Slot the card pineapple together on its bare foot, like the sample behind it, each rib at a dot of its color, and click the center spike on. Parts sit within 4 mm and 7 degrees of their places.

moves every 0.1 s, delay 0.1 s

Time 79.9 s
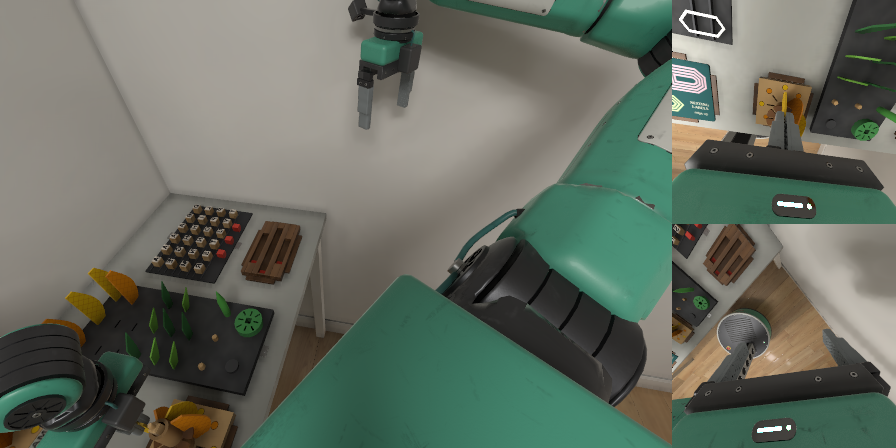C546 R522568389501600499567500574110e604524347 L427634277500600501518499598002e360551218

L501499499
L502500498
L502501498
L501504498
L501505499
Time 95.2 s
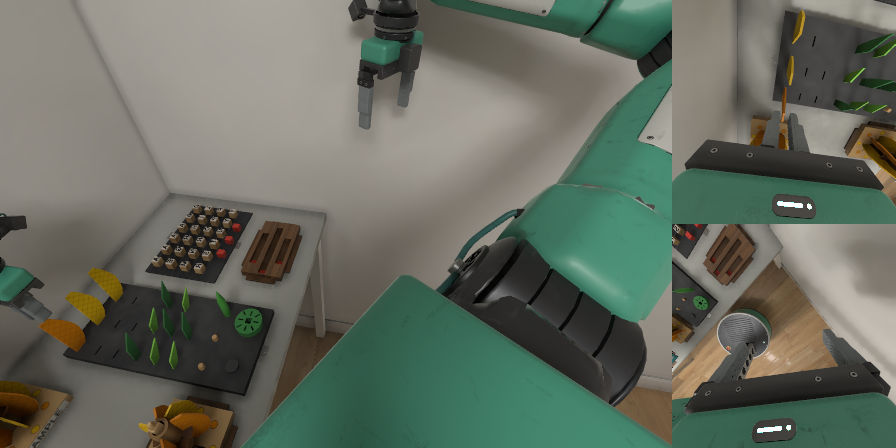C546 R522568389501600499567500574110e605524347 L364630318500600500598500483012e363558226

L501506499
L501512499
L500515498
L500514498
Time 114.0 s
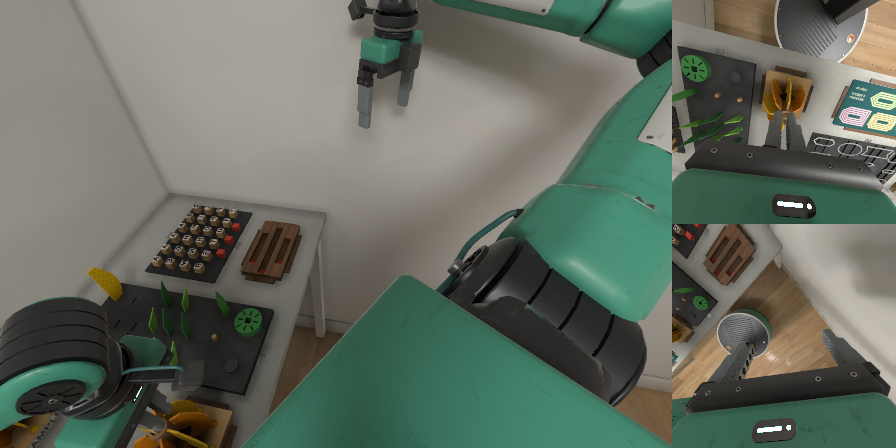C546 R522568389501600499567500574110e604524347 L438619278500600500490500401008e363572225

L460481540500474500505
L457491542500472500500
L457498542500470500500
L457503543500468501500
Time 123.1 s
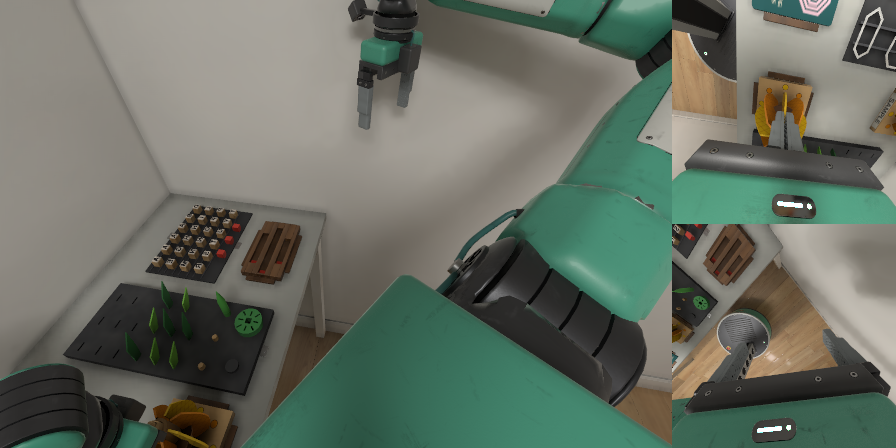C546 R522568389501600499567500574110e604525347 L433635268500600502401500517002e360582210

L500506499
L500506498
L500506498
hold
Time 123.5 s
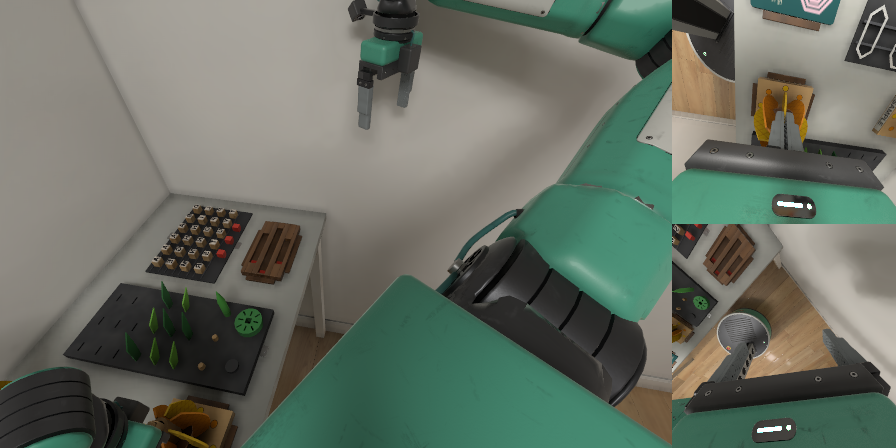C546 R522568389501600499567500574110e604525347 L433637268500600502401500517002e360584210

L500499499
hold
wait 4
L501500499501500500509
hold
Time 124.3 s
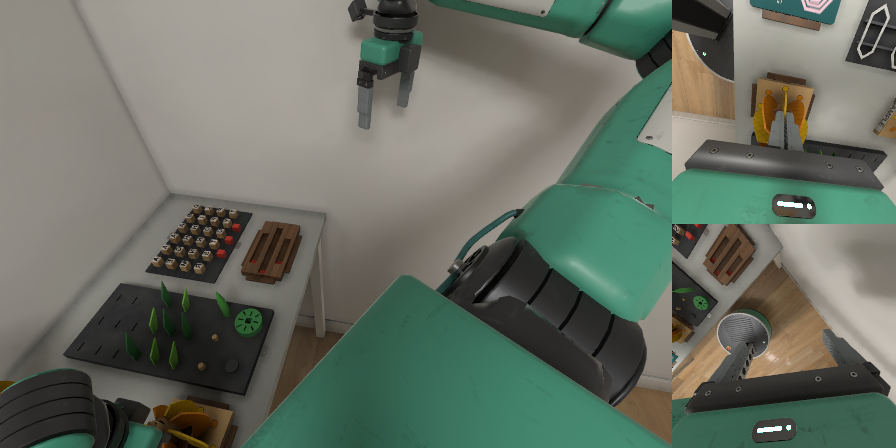C546 R522568389501600499567500574110e604525347 L433638268500600502401500517002e360584209

L500499499500500500510
L500499499500500500507
hold
hold
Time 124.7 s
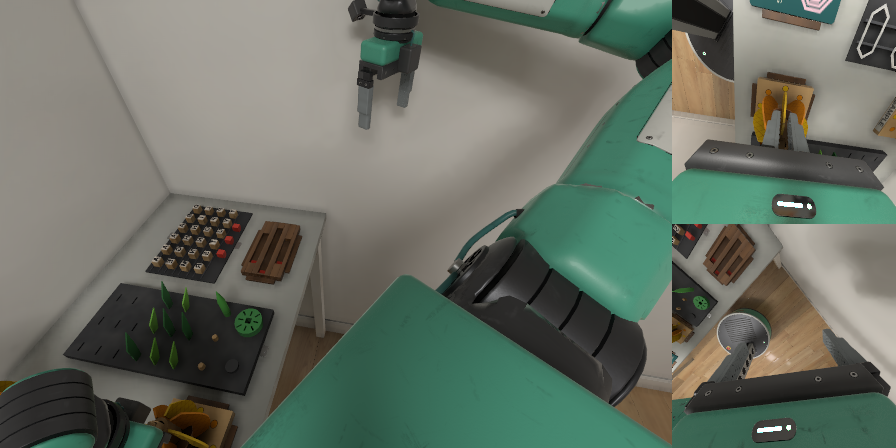C546 R522568389501600499567500574110e604525347 L433638268500600502401500517012e360584210

L500500498
hold
hold
hold
L500490499
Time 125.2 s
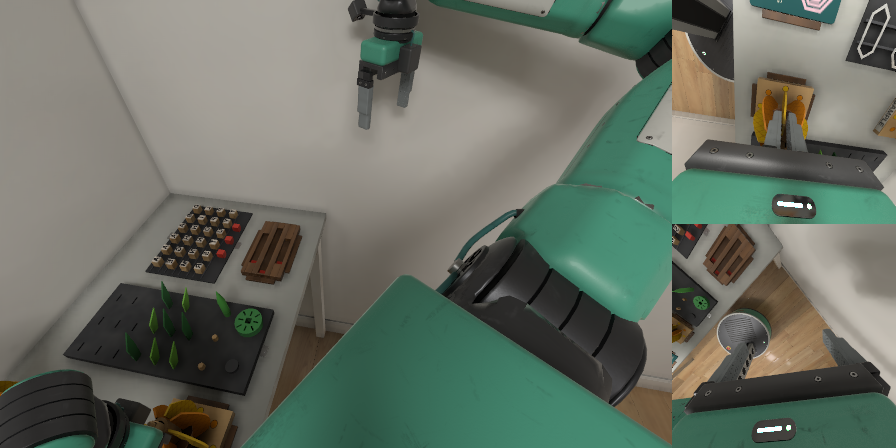C546 R522568389501600499567500574110e604525347 L433638268500600502401500517009e360584209

L500479499
L501466501
L502458506500498500500
L505459518500495500500
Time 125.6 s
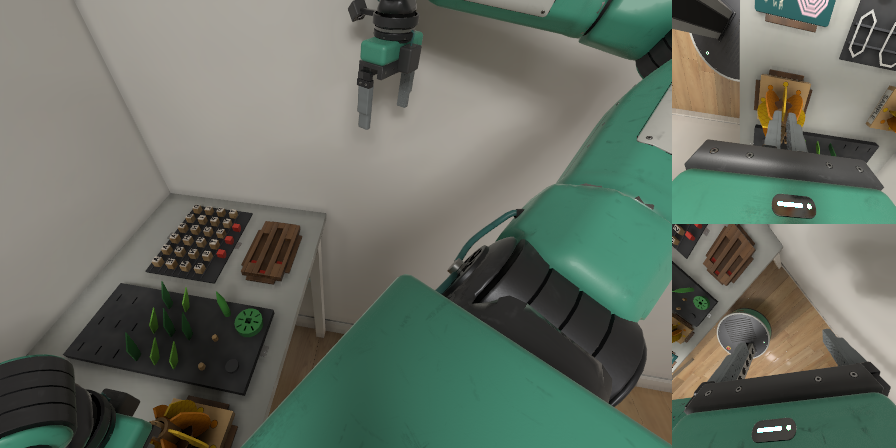C546 R522568389501600499567500574110e604525347 L434627269500600502401500517009e360579211

L510468531500492499500
L514486544499489500500
L516505552499486500540
L516519553500485500540
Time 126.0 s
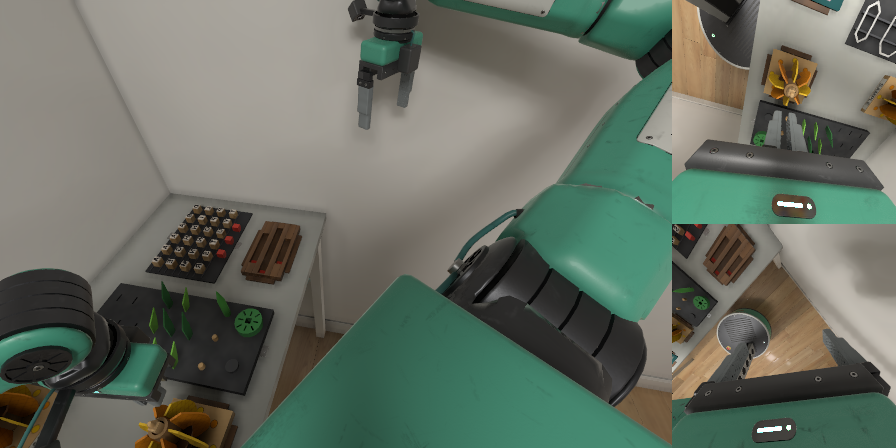C546 R522568389501600499567500574110e604525347 L438617285500600501400500503010e363572226

L515528551500484500540
L514533548501484501531
L514536546501484501500
L514539545501485500500
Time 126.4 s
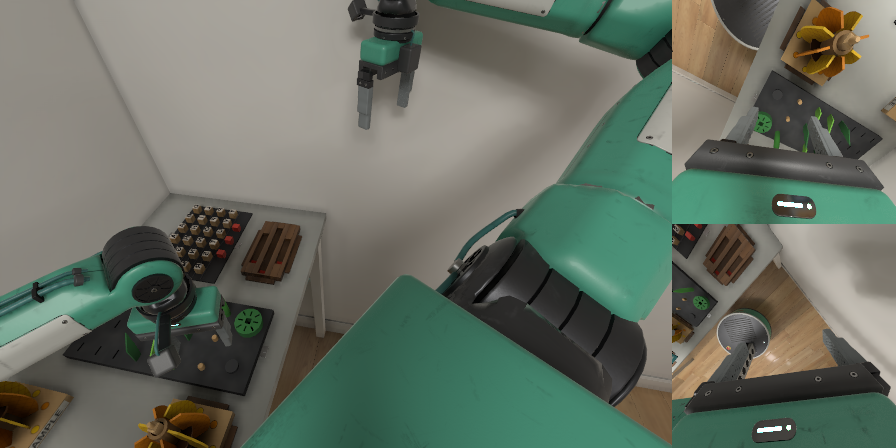C546 R522568389501600499567500574110e604524347 L444629307500600500402500479074e374578243

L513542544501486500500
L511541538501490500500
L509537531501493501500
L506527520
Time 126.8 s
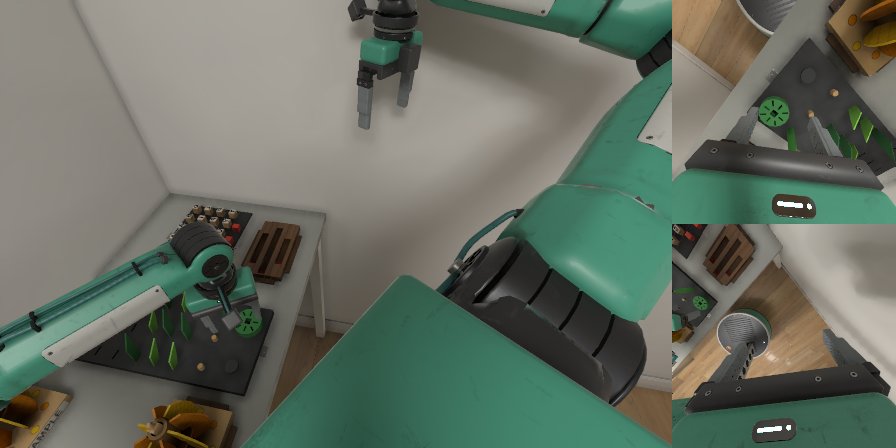C546 R522568389501600499567500574110e604524346 L450646325500600500408500462074e387587255

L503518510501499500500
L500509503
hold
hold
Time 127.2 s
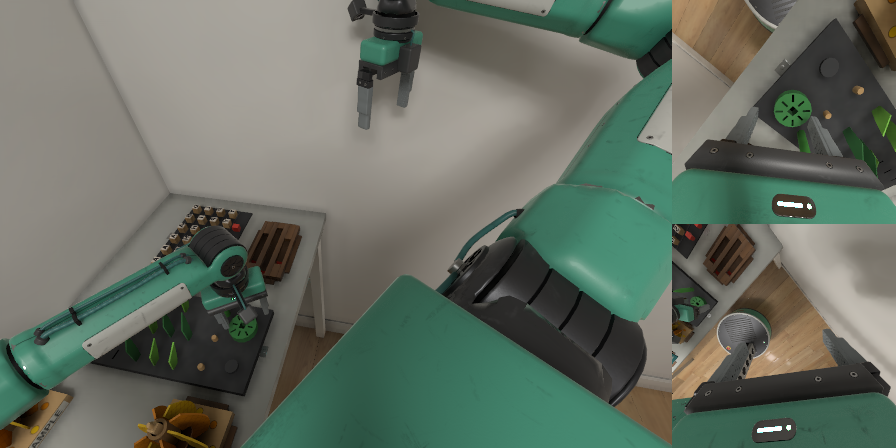C546 R522568388501600499567500574110e604524347 L451653330500600500408500460074e392592258

L500500499
L500499499
L499492497500495500500
L496486494500489500500
L490490488501480500500e489498491
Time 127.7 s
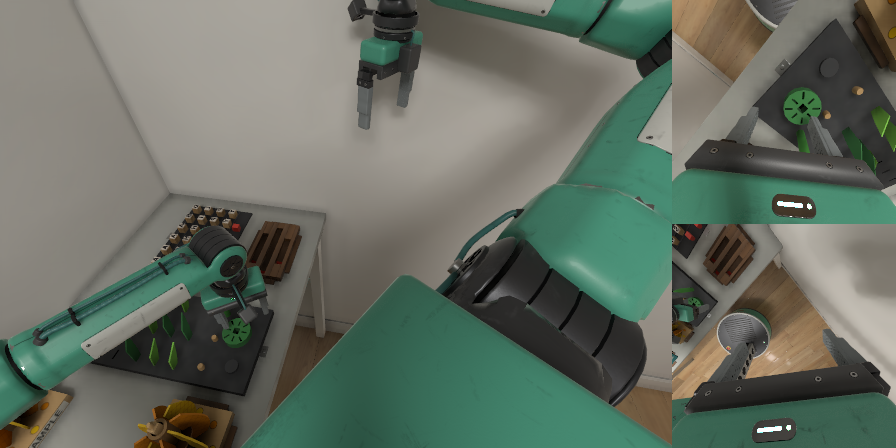C546 R522568389501600499567500574110e604524347 L451652330500600500410500457074e392591258

L486500484501474500500
L490507487500479500500
L495510493500488500500
L499507498500495500500
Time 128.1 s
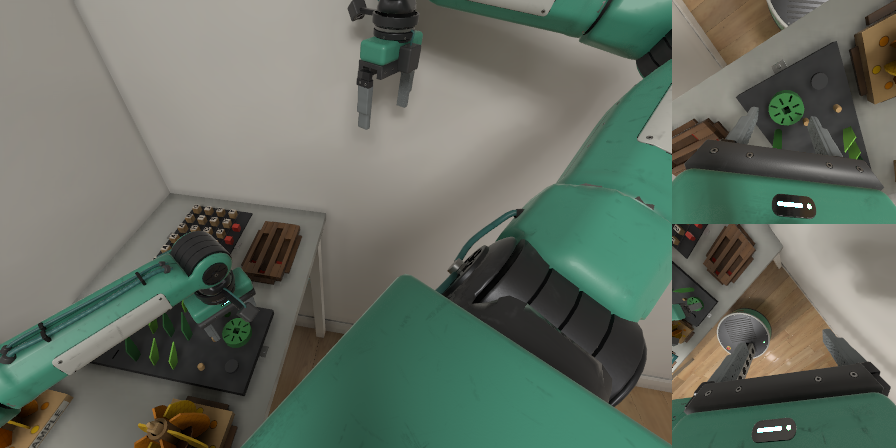C546 R522568389501600499567500574110e604524347 L446651325500600501427501431074e387592253

L500503499
hold
hold
L499508498
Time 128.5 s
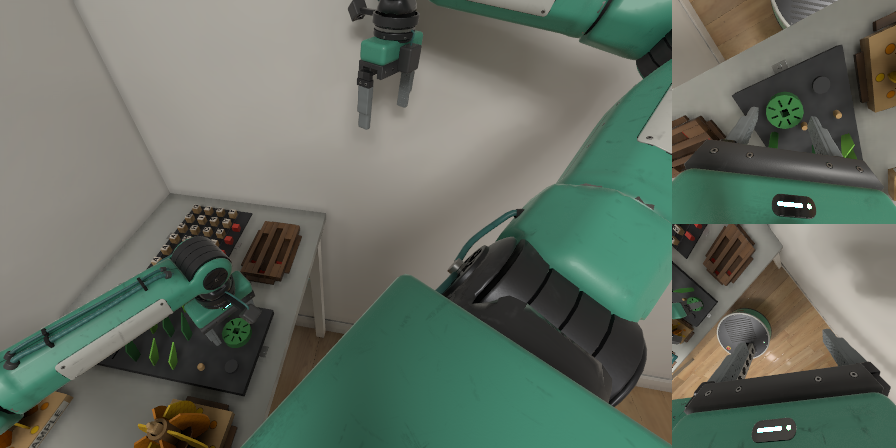C546 R522568389501600499567500574110e604524347 L446653325500600501431501428074e387594252

L499516498
L499514498
L500508498
L501504498
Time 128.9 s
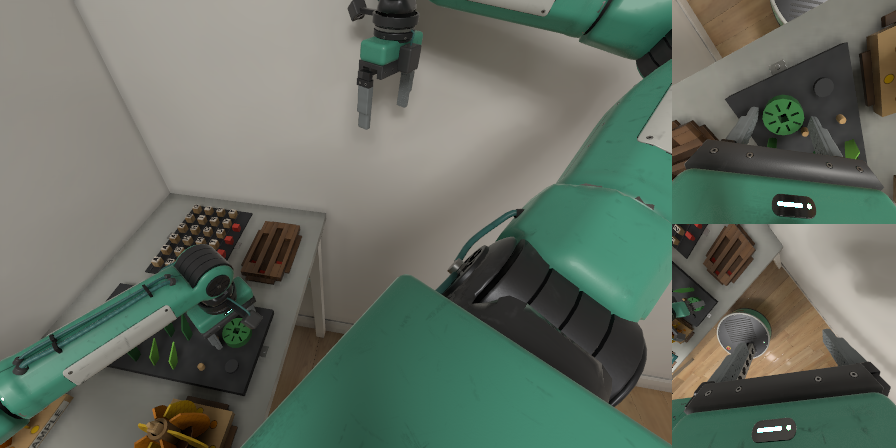C546 R522568389501600499567500574110e604524347 L446658325500600501430500428074e388596252

hold
L500499499
L500499499500500500482
hold
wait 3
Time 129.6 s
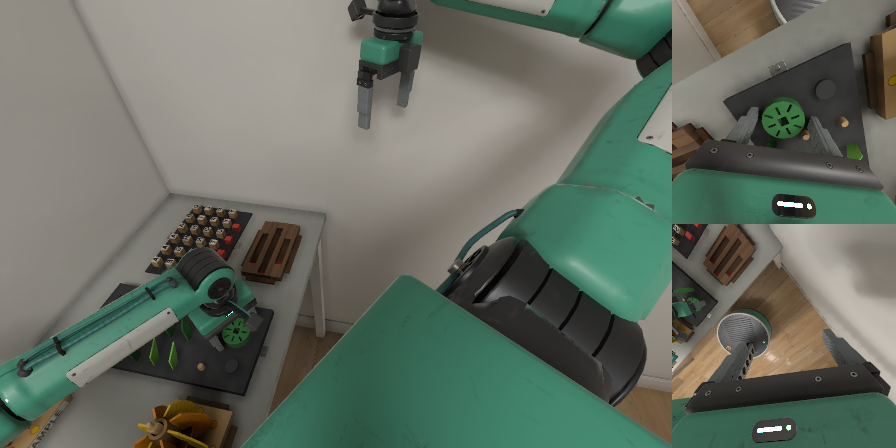C546 R522568389501600499567500574110e604524347 L446660324500600501430500428074e388597251

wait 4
L500499499500500500496
hold
hold
L499490497
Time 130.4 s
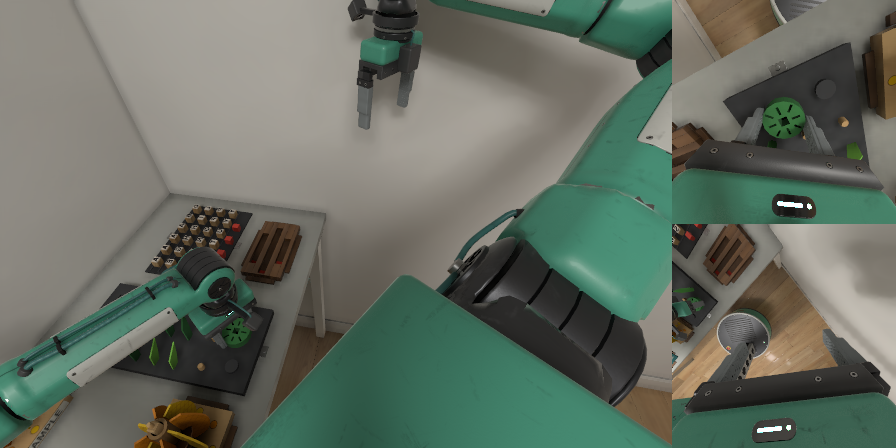C546 R522568389501600499567500574110e604524347 L446659325500600500430500428058e388597252

L498479493
L496467481
L493457468
L491452460
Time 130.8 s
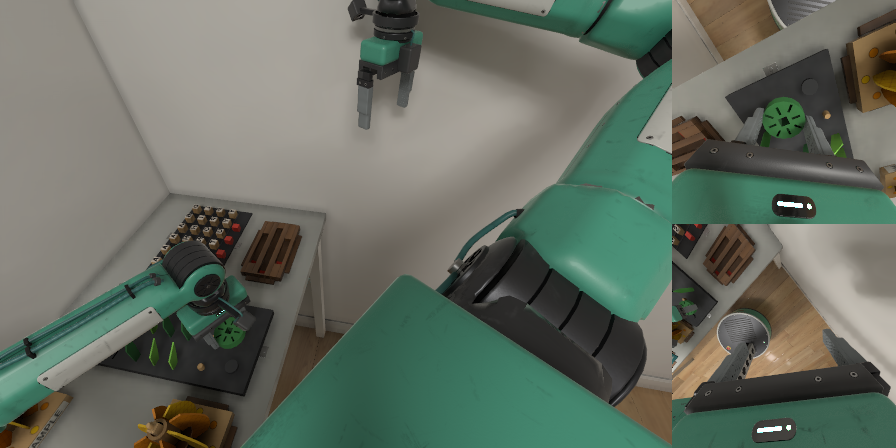C546 R522568389501600499567500574110e604524346 L445651321500600501430500428058e384593249

L490452457
L490453454
L490456452e477478474
L489459450e477477471
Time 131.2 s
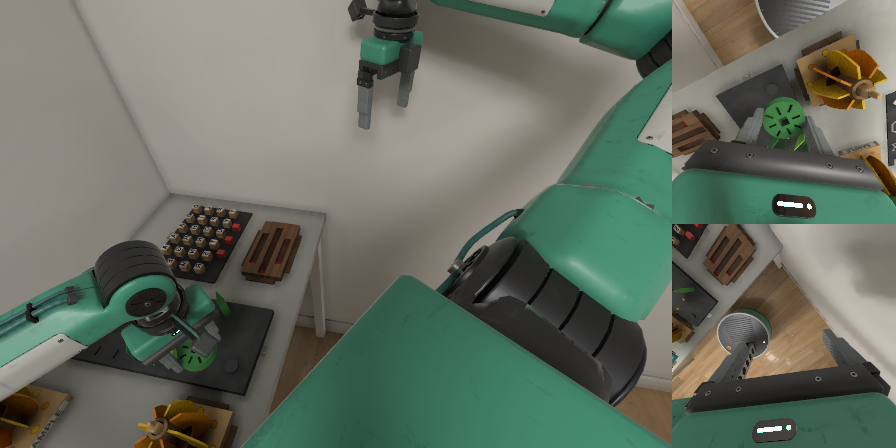C546 R522568389501600499567500574110e604524347 L441631303500600502430501428058e373585239

L488464449e479478469
L489477453e480475468
L491492460e485480471
L495510474e492496480
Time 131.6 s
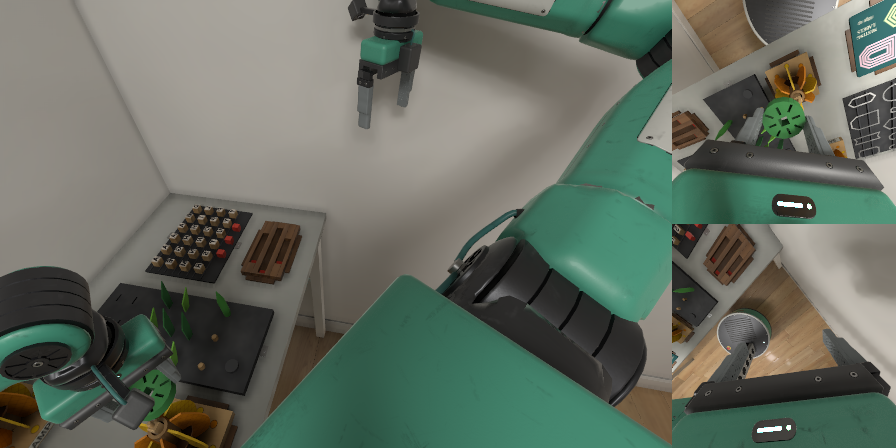C546 R522568389501600499567500574110e604525347 L436616280499600501430501428058e364574225

L498522488e498511489
L499520496499500500500
L500512499
hold
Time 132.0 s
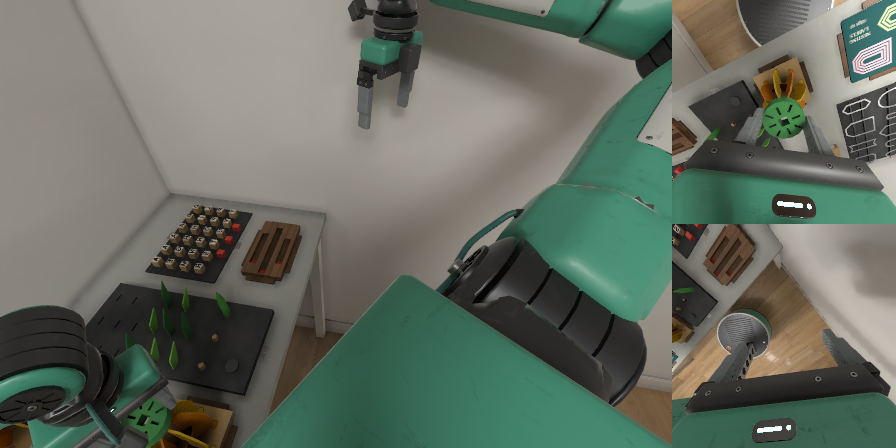C546 R522568389501600499567500574110e604525347 L435624276500600500430500428058e362576219

hold
L500499498
hold
hold
L500502498
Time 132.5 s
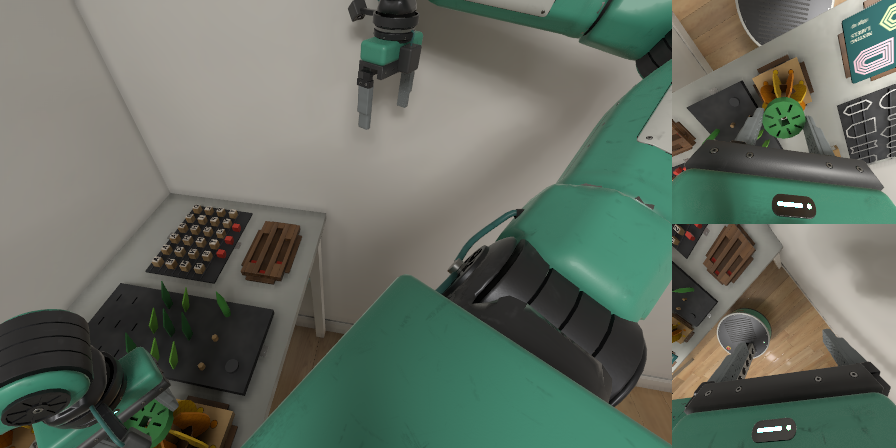C546 R522568389501600499567500574110e604525347 L435625276500600500430500428058e362577219

L500504498
L500505498
L500505499
L500505499
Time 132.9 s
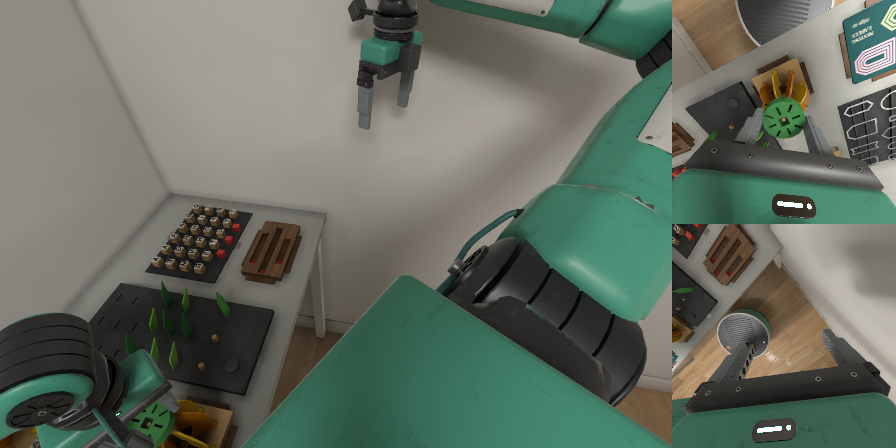C546 R522568389501600499567500574110e604525347 L435626276500600500430500428058e362578219

L500505499
L500505498
L500505498
L500504499
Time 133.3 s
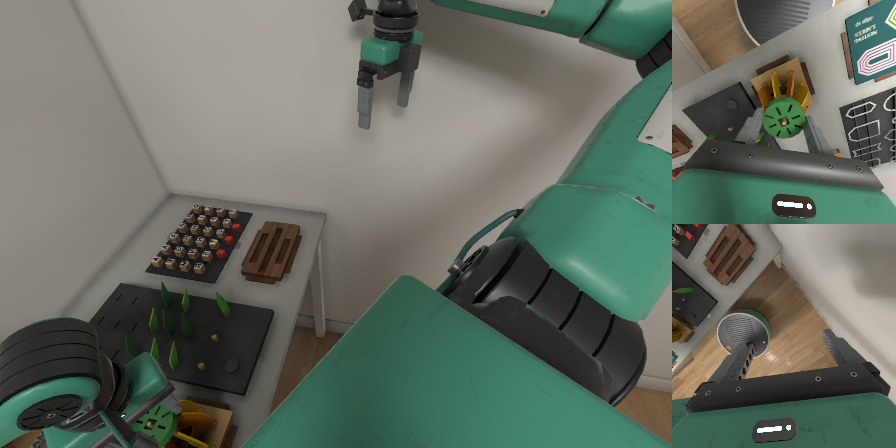C546 R522568389501600499567500574110e604525347 L435629276500600500430500428058e362579218

L500503499
hold
hold
L500500498500500500510
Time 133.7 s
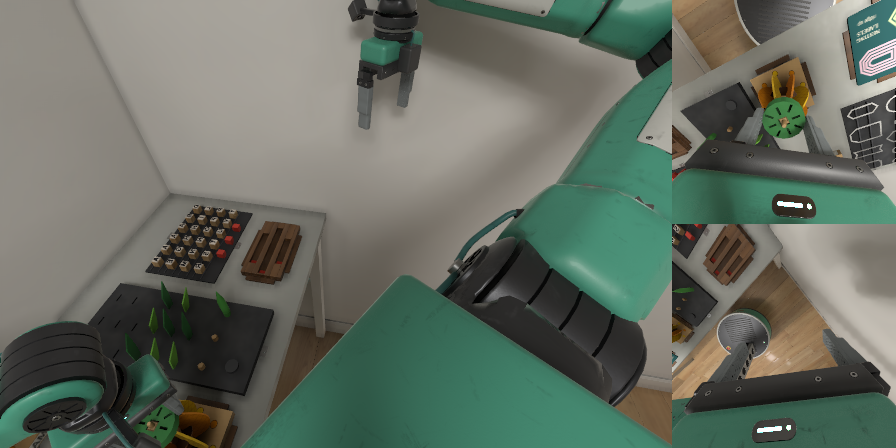C546 R522568389501600499567500574110e604525347 L435630276500600500430500428058e362580218

L500500498500500500509
hold
hold
L500499499
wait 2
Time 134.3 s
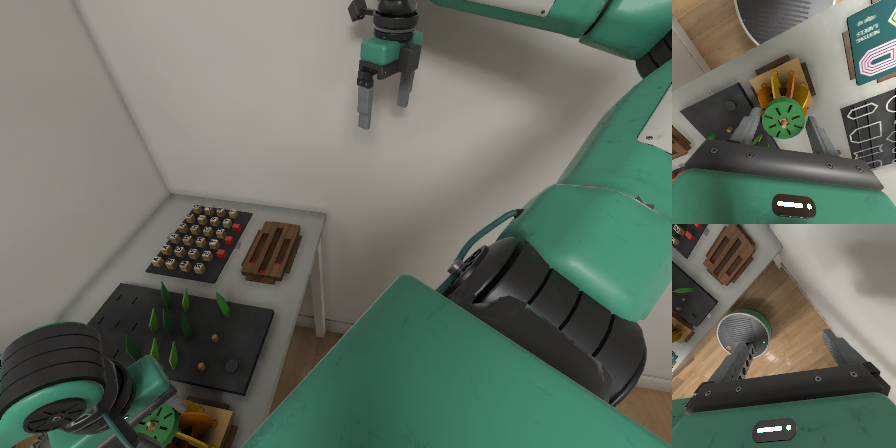C546 R522568389501600499567500574110e604525347 L435630276500600500430500428067e362580218

L500490498
L500479499
L498468503500504500500
L495463508500509500500
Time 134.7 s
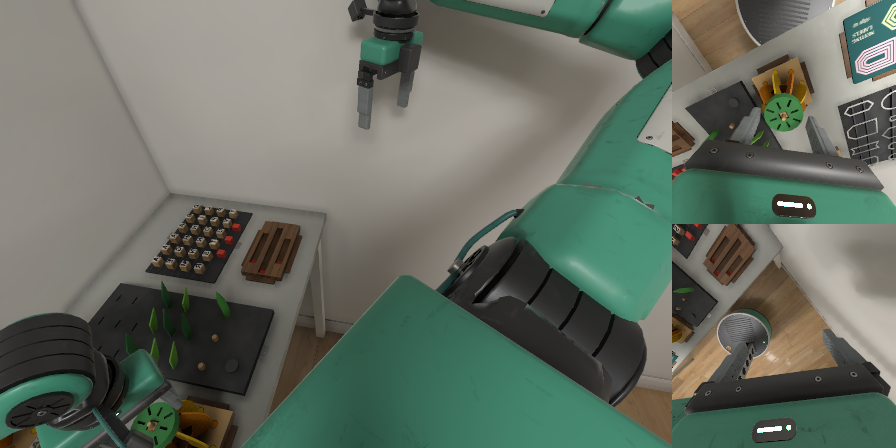C546 R522568389501600499567500574110e604525347 L435626276500600500430500428067e362578219

L490474520500515500500
L486493531500521500500
L482514538500529500500
L480531541501536500460
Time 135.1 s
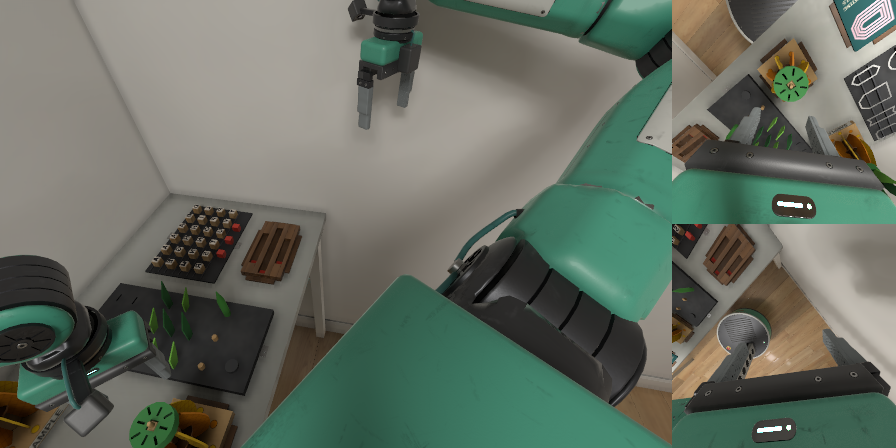C546 R522568389501600499567500574110e604525347 L429617287500600500413500450067e362571223

L480541540501538500460
L482545537501536500460
L485544531501530501473
L488542525501522501500
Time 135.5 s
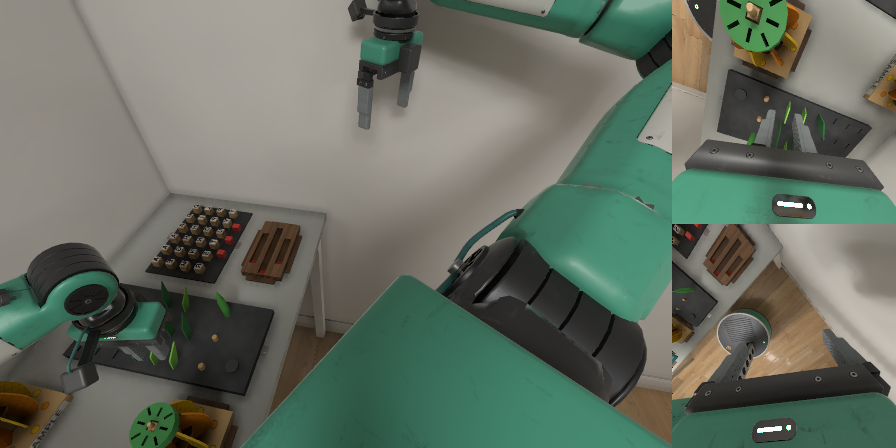C546 R522568389501600499567500574110e604525347 L421634304500600500400500502015e365577228

L492531516501512500500
L496520508e504506505
L498509502
hold
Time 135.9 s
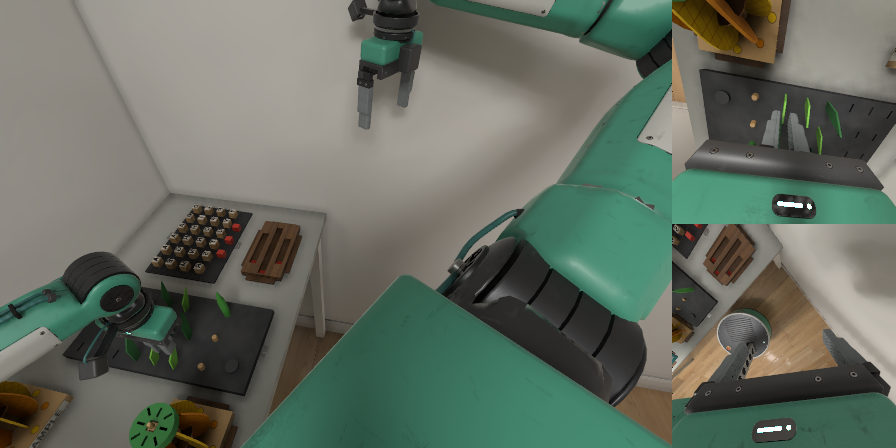C546 R522568389501600499567500574110e605525347 L418646311500600500402500517013e368582232

hold
L500508499
L500516499
L501519498
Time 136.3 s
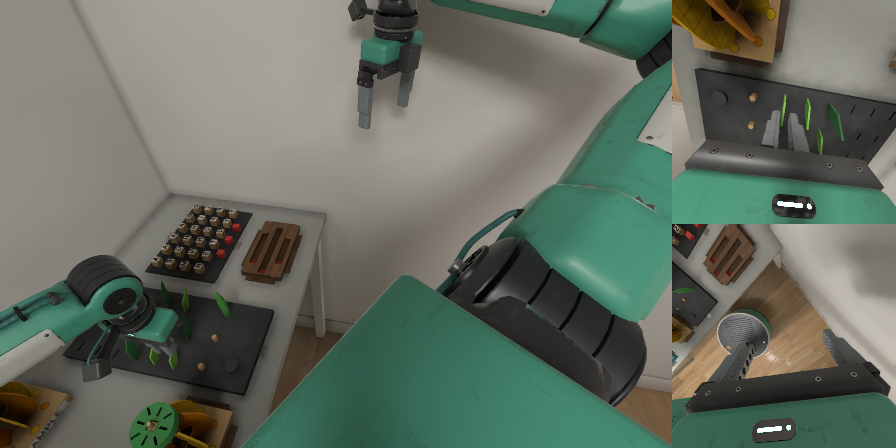C546 R522568389501600499567500574110e604524347 L418649311500600500401500517013e369583232

L501519498
L500514499
L500507499
L500502499
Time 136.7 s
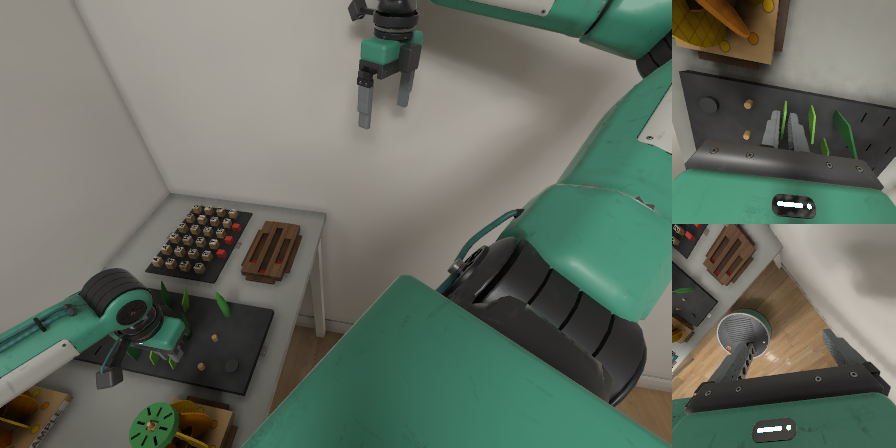C546 R522568389501600499567500574110e604525347 L418656311500600500401500517013e370587232

hold
L500499499500500500487
hold
hold
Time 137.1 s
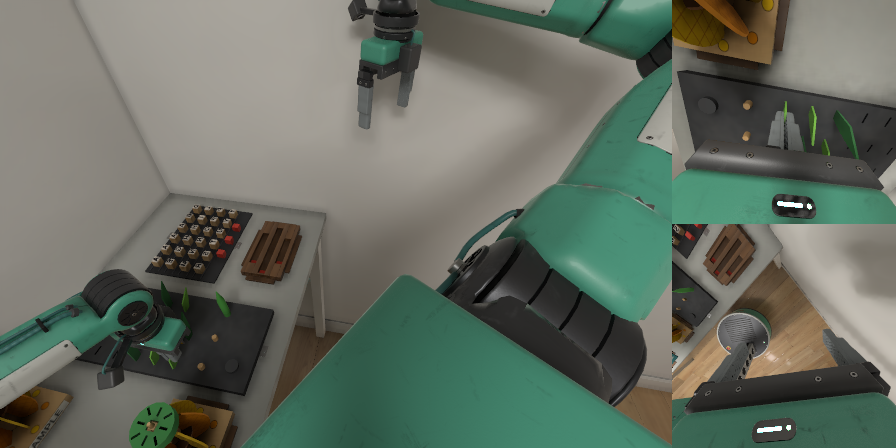C546 R522568389501600499567500574110e604525347 L418656311500600500401500517002e370588232

hold
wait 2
L500490498
L501479497
L502465493500496500500
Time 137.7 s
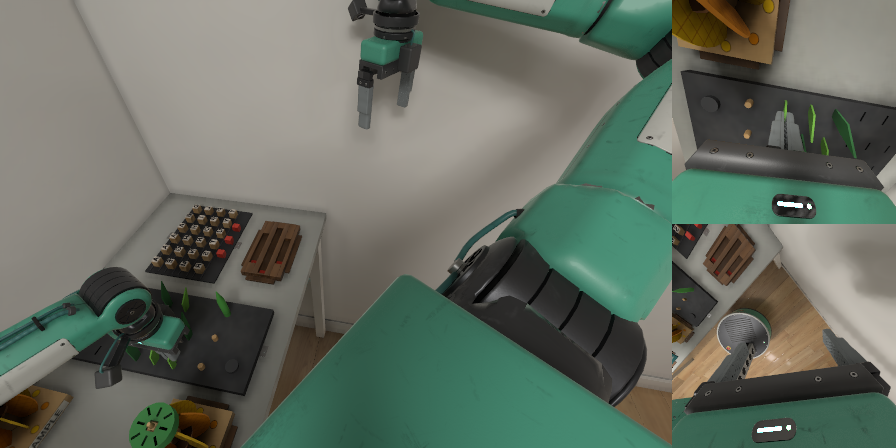C546 R522568389501600499567500574110e604525347 L418654311500600501401500517002e370587232

L504453488500489500500
L507445483500480500500
L509443477499472500500
L511443472499467500500e491475491
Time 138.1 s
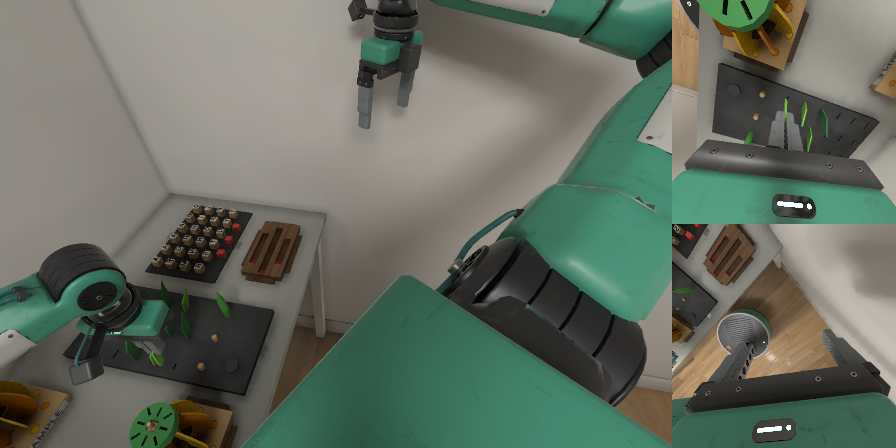C546 R522568389501600499567500574110e604525347 L421633305500600501400500495002e366579230

L512446468499466500500
L514459464499471500500
L515475461499477500500
L513496466499486500500
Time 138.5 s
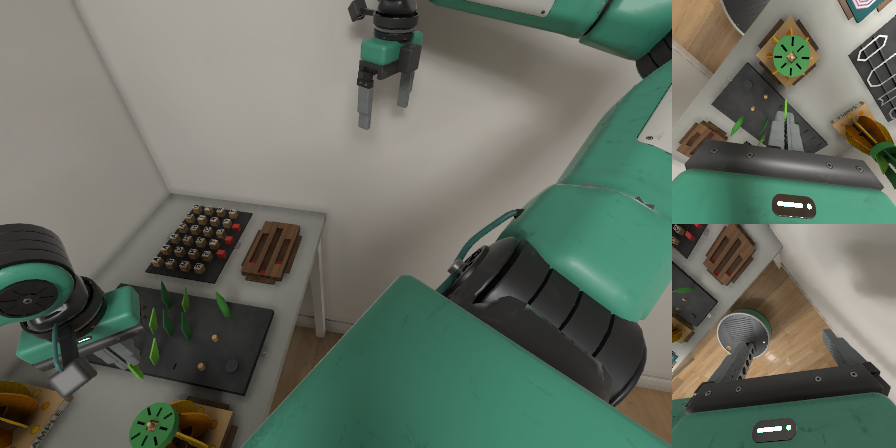C546 R522568389501600499567500574110e604525347 L426613291499600500413500451002e363569225

L510511475499493499500
L506515487
L502511495
L500505498
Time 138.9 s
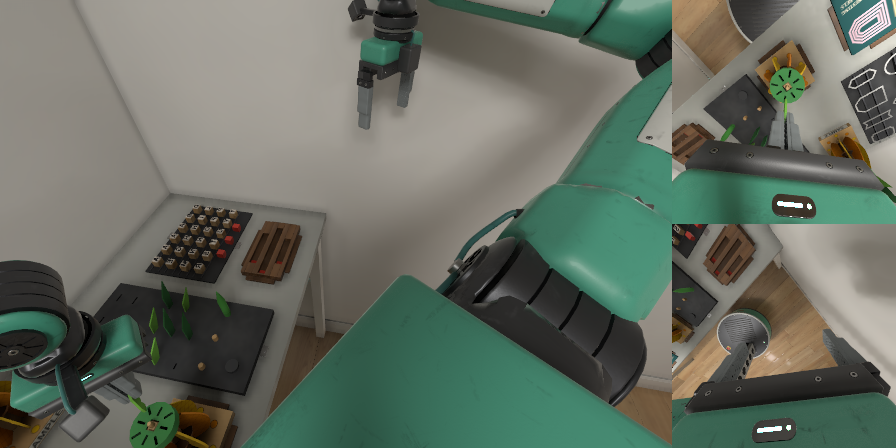C546 R522568389501600499567500574110e604525347 L430617283500600499418500443002e361572221

L500501499
hold
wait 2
L500501498501500500500
L501503498502500500500
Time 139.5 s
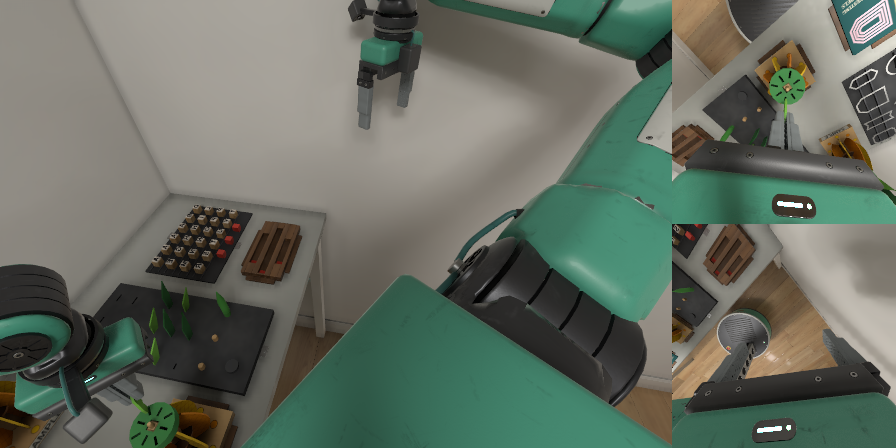C546 R522568389501600499567500574110e604525347 L430618283500600499418500443002e361572221

L501504499
L500505499
L500505499
L500505498
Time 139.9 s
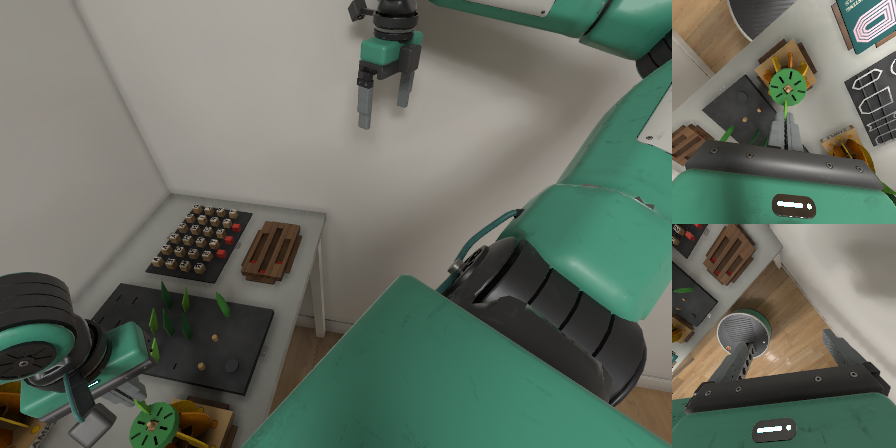C546 R522568389501600499567500574110e604525347 L430620283500600501418501443002e361574220

L500505498
L500505499
L500505499
L500504499
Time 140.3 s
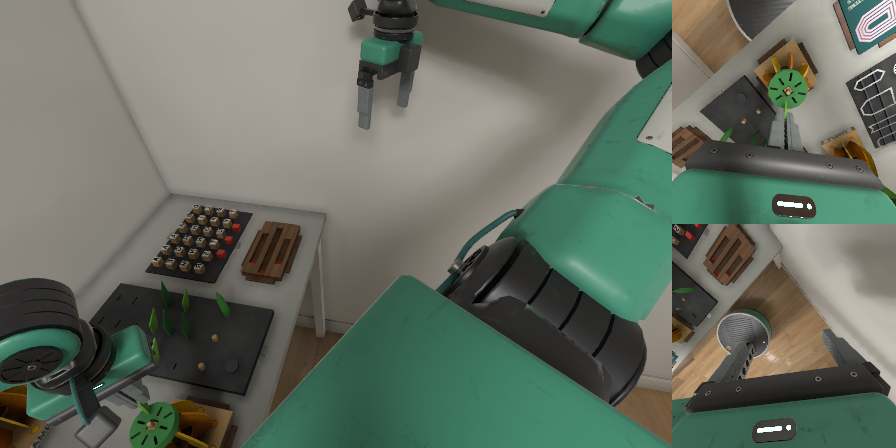C546 R522568389501600499567500574110e604525347 L430622283500600501418501443002e361575220

hold
hold
L500499498500500501509
L500499498500500501510
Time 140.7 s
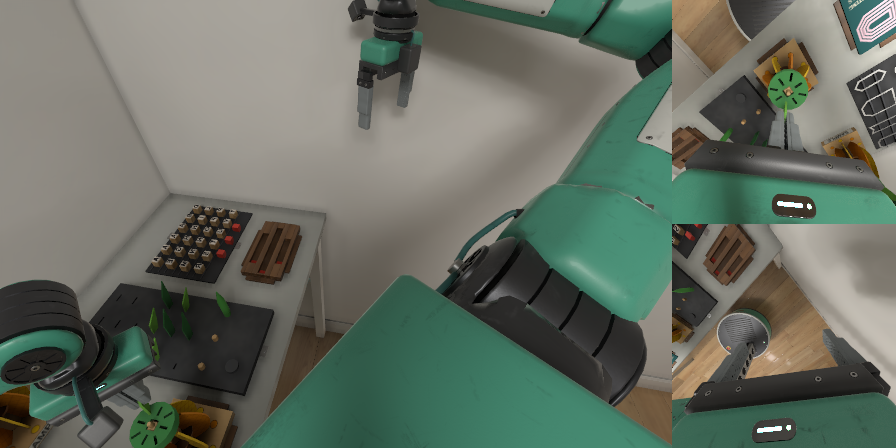C546 R522568389501600499567500574110e604525347 L430623283500600501418501443002e362576220

L500499499500500500507
hold
hold
hold
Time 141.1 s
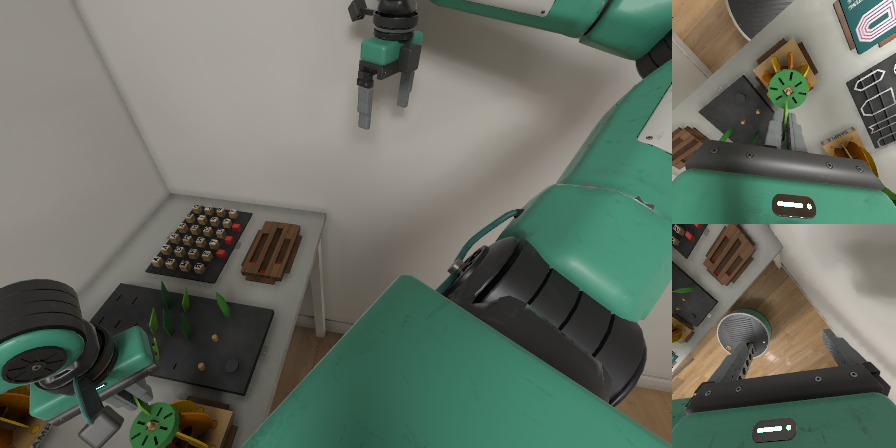C546 R522568389501600499567500574110e604525347 L430623283500600500418500443008e362575220

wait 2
L500489498
L500478499
L499469501501501500500
L497467504500502500500
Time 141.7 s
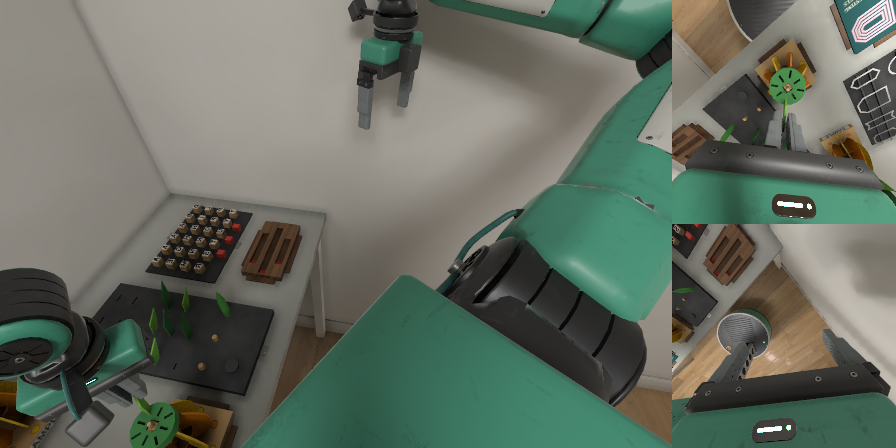C546 R522568389501600499567500574110e605525347 L430618283500600501418500443008e362573220

L489480513500507500500
L482501524500513500500
L475523531500521500500e502508504
L473539535500529500505e503514505
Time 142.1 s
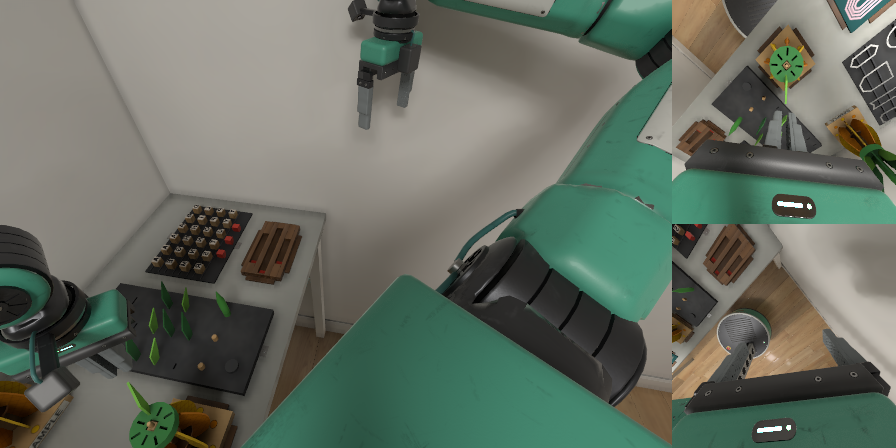C546 R522568389501600499567500574110e604525347 L424612291500600500410500456008e361569222

L473548535501533501500
L476551532501533501500
L479550528500528500500
L482546523500522500500
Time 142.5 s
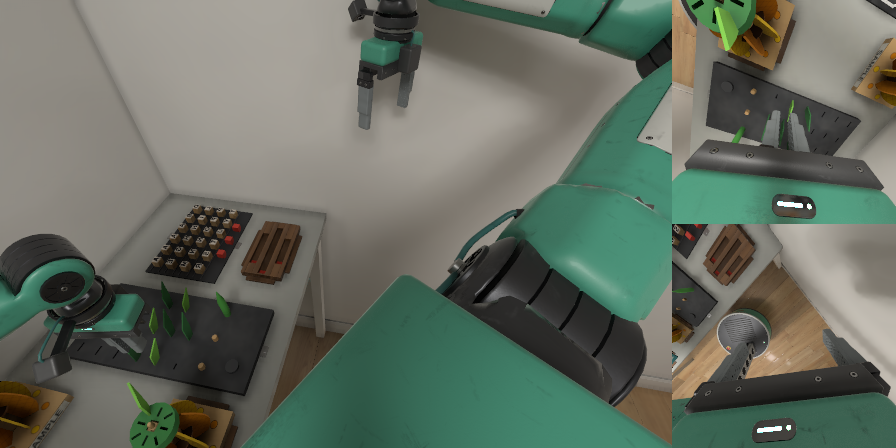C546 R522568389501600499567500574110e605525347 L414630305500600500400500497013e364576226

L488536515501513501500
L494523507
L498510502
L499502499501500500500
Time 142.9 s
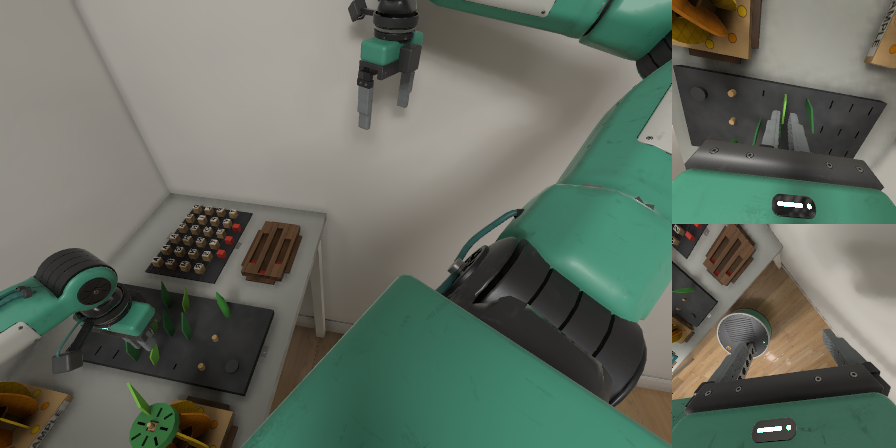C546 R522568389501600499567500574110e605525347 L408646312499600500402499518013e367583229

hold
hold
L501508499
L501516500
